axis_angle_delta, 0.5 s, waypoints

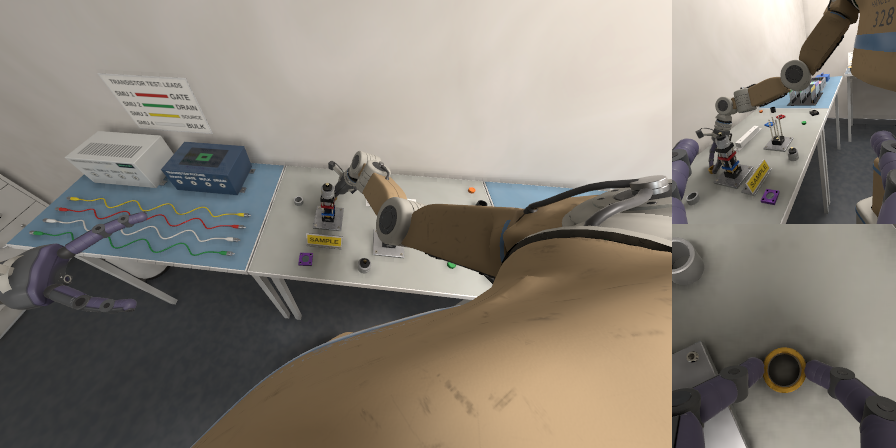R 586 -317 18, 46 20 -87, 40 -92 0, 29, tips 0 -23 146, 0 23 146. L 376 160 332, -23 -97 -7, -96 24 -12, 126, tips 0 75 146, 0 -74 147. Base. Camera 80 -35 646, 50 -29 -81, -50 -87 0

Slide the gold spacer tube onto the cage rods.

right position: 0.0 0.0 2.2; rotation: 0.39 0.56 -0.73 0.1; gripper: 1.4; thumb: 0.0 0.8 -0.3; index: 0.0 -1.3 -0.4
left position: 0.0 0.0 0.0; rotation: 0.67 0.57 0.48 0.1
base: 0.0 0.0 0.0
